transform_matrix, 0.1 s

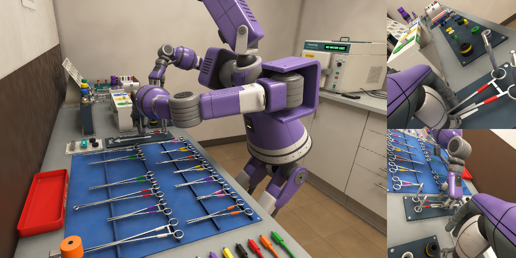R 299 -436 167, 0 0 -100, 71 70 0, 28, tips 15 25 125, 24 68 125, 6 68 125, -10 40 66. L 422 -271 28, -3 0 -100, -3 100 0, 12, tips 15 -31 124, 24 -59 126, 6 -58 125, -10 -42 56. Base. Camera 620 762 462, -37 -85 -37, -92 39 3
right matrix: -0.700 0.714 0.000 0.299 0.714 0.700 0.003 -0.436 0.003 0.002 -1.000 0.167; gripper: 0.028; thumb: 0.015 0.025 0.125; index: 0.024 0.068 0.125; middle: 0.006 0.068 0.125; ring: -0.010 0.040 0.066
left matrix: -0.999 -0.029 -0.025 0.422 -0.029 1.000 -0.001 -0.271 0.025 0.000 -1.000 0.028; gripper: 0.012; thumb: 0.015 -0.031 0.124; index: 0.024 -0.059 0.126; middle: 0.006 -0.058 0.125; ring: -0.010 -0.042 0.056
base: 0.000 0.000 0.000

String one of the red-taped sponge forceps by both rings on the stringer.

right matrix: -0.700 0.714 0.000 0.298 0.714 0.700 0.004 -0.436 0.002 0.003 -1.000 0.167; thumb: 0.015 0.025 0.124
left matrix: -0.999 -0.028 -0.023 0.422 -0.028 1.000 -0.001 -0.271 0.023 0.000 -1.000 0.019; gripper: 0.000; thumb: 0.016 -0.041 0.121; index: 0.023 -0.052 0.124; middle: 0.005 -0.053 0.123
